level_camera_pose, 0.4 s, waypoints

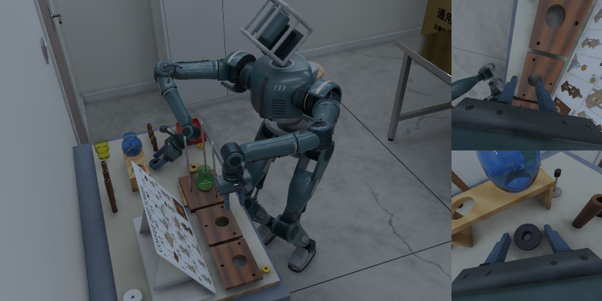R -349 1213 1506, -76 65 -4, -5 0 100, 70. L -23 1092 1114, 0 100 0, -95 0 -32, 39. Base. Camera 1252, -3 61 79, 100 5 0
R413803626424565496495500600070 L494773529500600500405500468039 B500500500

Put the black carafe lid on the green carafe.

R413803626424565496495500600048
